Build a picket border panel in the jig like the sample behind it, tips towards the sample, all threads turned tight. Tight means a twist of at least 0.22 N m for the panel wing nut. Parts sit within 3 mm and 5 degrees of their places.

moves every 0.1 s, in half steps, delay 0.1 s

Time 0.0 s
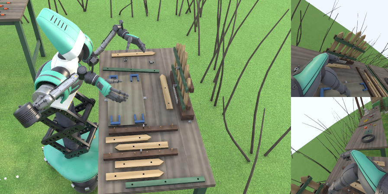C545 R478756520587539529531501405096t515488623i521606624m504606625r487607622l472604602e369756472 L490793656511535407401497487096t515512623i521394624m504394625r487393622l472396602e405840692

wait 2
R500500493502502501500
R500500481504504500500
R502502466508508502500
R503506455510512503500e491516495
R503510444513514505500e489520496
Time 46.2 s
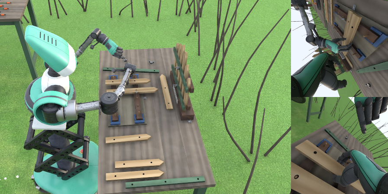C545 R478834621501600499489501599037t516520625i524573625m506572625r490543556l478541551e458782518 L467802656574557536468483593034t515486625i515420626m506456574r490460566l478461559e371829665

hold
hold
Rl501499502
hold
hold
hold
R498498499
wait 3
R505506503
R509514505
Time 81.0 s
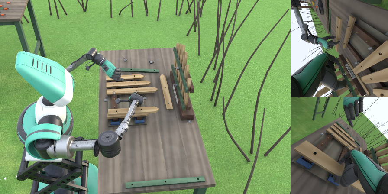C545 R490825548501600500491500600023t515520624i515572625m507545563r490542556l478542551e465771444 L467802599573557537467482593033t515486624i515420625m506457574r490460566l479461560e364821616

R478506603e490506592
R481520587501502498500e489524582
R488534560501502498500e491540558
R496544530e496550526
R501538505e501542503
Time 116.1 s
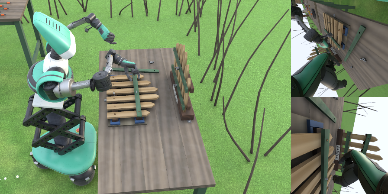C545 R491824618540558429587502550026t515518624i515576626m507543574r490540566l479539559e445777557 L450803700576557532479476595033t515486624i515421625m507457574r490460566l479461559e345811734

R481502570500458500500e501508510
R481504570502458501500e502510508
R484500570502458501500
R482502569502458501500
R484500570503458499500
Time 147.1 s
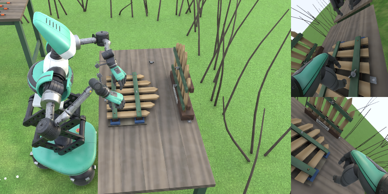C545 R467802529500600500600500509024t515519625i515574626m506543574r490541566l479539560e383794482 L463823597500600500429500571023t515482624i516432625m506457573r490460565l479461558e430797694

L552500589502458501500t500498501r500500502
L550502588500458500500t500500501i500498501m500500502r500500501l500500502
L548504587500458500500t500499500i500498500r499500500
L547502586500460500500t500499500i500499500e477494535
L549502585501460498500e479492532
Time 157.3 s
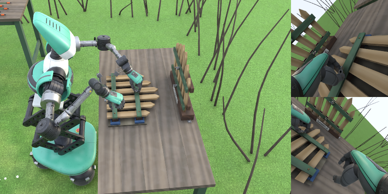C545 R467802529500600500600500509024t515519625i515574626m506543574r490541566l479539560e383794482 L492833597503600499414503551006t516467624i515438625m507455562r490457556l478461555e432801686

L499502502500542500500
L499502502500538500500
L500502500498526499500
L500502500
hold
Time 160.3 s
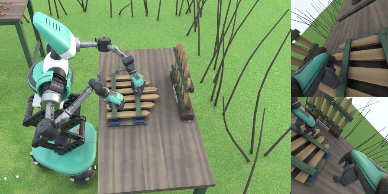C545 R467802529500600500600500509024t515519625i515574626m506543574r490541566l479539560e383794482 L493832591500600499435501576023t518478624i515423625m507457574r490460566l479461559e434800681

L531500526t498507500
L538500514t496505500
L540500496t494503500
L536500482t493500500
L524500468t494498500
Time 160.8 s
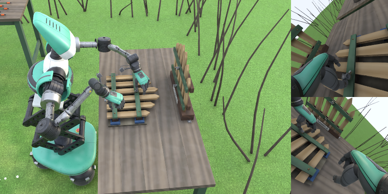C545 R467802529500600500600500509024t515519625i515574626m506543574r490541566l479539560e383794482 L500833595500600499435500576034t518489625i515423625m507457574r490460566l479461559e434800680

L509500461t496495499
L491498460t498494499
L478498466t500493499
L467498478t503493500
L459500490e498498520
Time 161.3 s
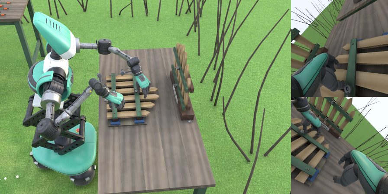C545 R468802529500600500600500509024t515519625i515574626m506543574r490541566l479539560e383794482 L500832587500600499435501576031t509485624i515423625m507457574r490460566l479461559e435799673

L459500506t506496501
L464502521t507499501
L478502533t507503501
L492502542t505505500
L510502541t503506500
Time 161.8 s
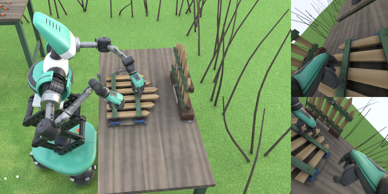C545 R467802529500600500600500509024t515519625i515574626m506543574r490541566l479539560e383794482 L493833590500600499435501576023t517478624i515423625m507457574r490460566l479461559e434800680

L523502535t500507500
L534500520t497506500
L541500506t495504500
L539500489t494502500
L531498475t493499500
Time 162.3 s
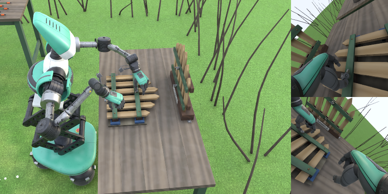C545 R467802529500600500600500509024t515519625i515574626m506543574r490541566l479539560e383794482 L500833596500600499435500576034t520488624i515423625m507457574r490460566l479461559e434800681

L516498465t494496500
L503498460t496494500
L486500464t499493500
L472500469t501493500e500494496
L463500485t503493500
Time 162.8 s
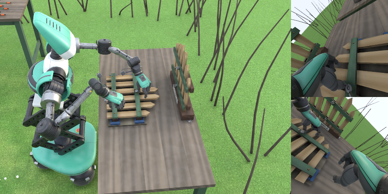C545 R468802529500600500600500509024t515519625i515574626m506543574r490541566l479539560e383794482 L501833588500600499435501576032t510486624i515423625m507457574r490460566l479461559e435799673

L458500496t505495500
L461502514t507497500
L469502525t507501501
L485502537t506504501
L499502541t503506501
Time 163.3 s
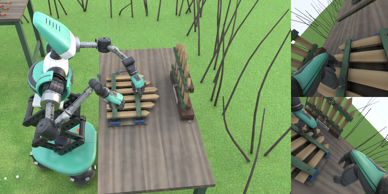C545 R467803529500600500600500509024t515519625i515574626m506543574r490541566l479539560e383794482 L493833589500600499435501576023t516477624i515423625m507457574r490460566l479461559e434800679

L517500538t501507500
L529500529t498507500
L538500514t496505500
L540500498t495503500
L535500484t494501500
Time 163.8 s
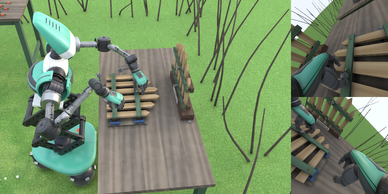C545 R467802529500600500600500509024t515519625i515574626m506543574r490541566l479539560e383794482 L498833595500600499435500576032t520487625i515423625m507457574r490460566l479461559e433801682

L526500471t494498500
L511498462t495495500
L496498460t497493500
L479498464t500492500
L469500474t502492500e501494503
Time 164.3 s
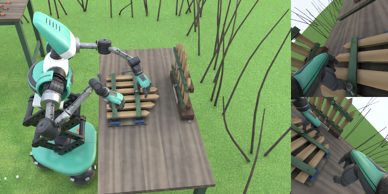C545 R468802529500600500600500509024t515519625i515574626m506543574r490541566l479539560e383794482 L502833588500600499435501576033t510488624i515423625m507457574r490460566l479461559e435800673

L459500490t504494499
L459500506t506496500
L464502521t506499500
L474502531t506503501
L493502540t505506501
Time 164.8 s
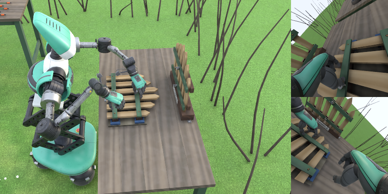C545 R467802529500600500600500509024t515519625i515574626m506543574r490541566l479539560e383794482 L494833588500600499435501576022t514477624i515423625m507457574r490460566l479461559e434799678

L509502540t503507501
L523502532t500507500
L533500522t497506500
L534498509t495504500
L530498501t493502500
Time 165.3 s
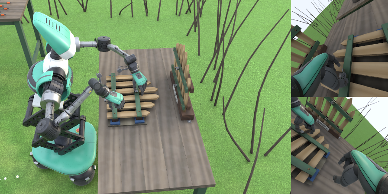C545 R467802529500600500600500509024t515519625i515574626m506543574r490541566l479539560e383794482 L497834595500600499435500576031t521486624i515423625m507457574r490460566l479461559e433801682

L524498495t492499500
L519498495t491496499
Lt490492499
Lt489489499
Lt488486499
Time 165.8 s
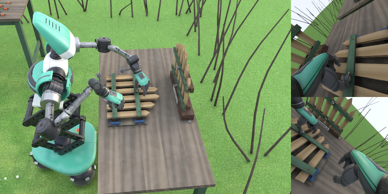C545 R467802529500600500600500509024t515519625i515574626m506543574r490541566l479539560e383794482 L500834594499600499435500576039t520494624i515423625m507457574r490460566l479461559e434800679

Lt488484499
Lt488483498
Lt488482498
Lt489481497
Lt489480497
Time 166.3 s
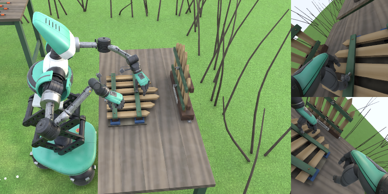C545 R467802529500600500600500509024t515519625i515574626m506543574r490541566l479539560e383794482 L500834594500600499435500576036t516491625i515423625m507457574r490460566l479461559e434800679

Lt490479497
Lt490479497
L512498500t491478496
Lt492478496
Lt493477496
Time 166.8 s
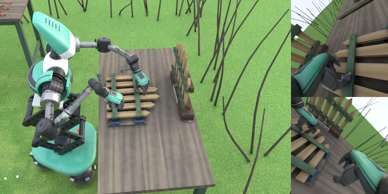C545 R467802529500600500600500509024t515519625i515574626m506543574r490541566l479539560e383794482 L500834595499600499435500576033t514488624i515423625m507457574r490460566l479461559e434800679

Lt493477496
L503494502
L488488505t494476496
L483466509
L486432512499502495500e497468521
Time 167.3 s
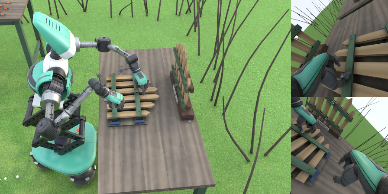C545 R467802529500600500600500509024t515519625i515574626m506543574r490541566l479539560e383794482 L498833596500600499435500576025t509480624i515423625m507457574r490460566l479461559e434800681

L483416532501504487500t501486496e492460542
L469430563504506474500t504502500
L458456589503506467500t506516503
L456466602504506463500t506517504
L455474603504506463500t504512502
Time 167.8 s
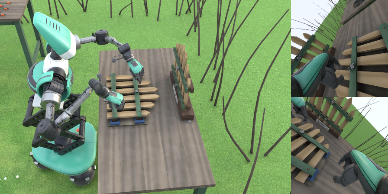C545 R468802529500600500600500509024t515519625i515574626m506543574r490541566l479539560e383794482 L492818609518598500438511578020t512475623i515423625m507457574r490460566l479461559e429795696

L454476601505504461500
L454478601504502463500e406504603
L455476603504502463500
L454476605502500462500t500501500
L454478605501500463500
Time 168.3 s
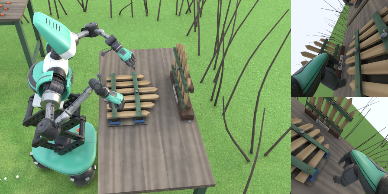C545 R467802529500600500600500509024t515519625i515574626m506543574r490541566l479539560e383794482 L482811635550587502447529580028t515483624i515423625m507457574r490460566l479461559e408797722

L456478604501498463500
L457478603499498462500
L460480595499496467500
L465480586499496471500
L471484571498496476500
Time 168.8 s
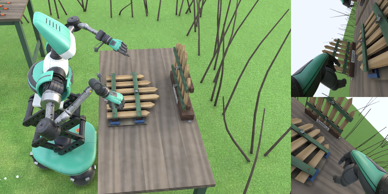C545 R467802529500600500600500509024t515519625i515574626m506543574r490541566l479539560e383794482 L473805660574567502457545578029t515484624i515423625m507457574r490460566l479461559e372795738

L475488557498496480500
L482492538498498487500
hold
hold
L503500499500500500500
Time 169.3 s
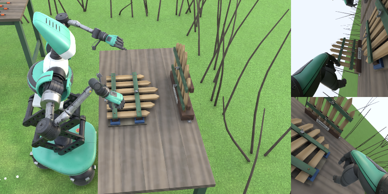C545 R467802529500600500600500509024t515519625i515574626m506543574r490541566l479539560e383794482 L468802670582557503462551577029t515484624i515423625m507457574r490460566l479461559e352789738

L500500500
hold
hold
hold
hold
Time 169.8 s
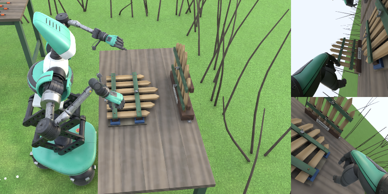C545 R467802529500600500600500509024t515519625i515574626m506543574r490541566l479539560e383794482 L468802670582557503462551577029t515484624i515423625m507457574r490460566l479461559e352789738

hold
hold
hold
hold
hold
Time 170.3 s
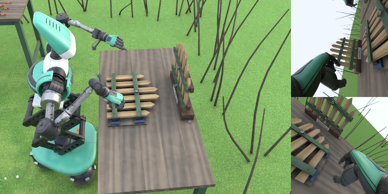C545 R467802529500600500600500509024t515519625i515574626m506543574r490541566l479539560e383794482 L468802670582557503461551577029t515484624i515423625m507457574r490460566l479461559e352789738

done
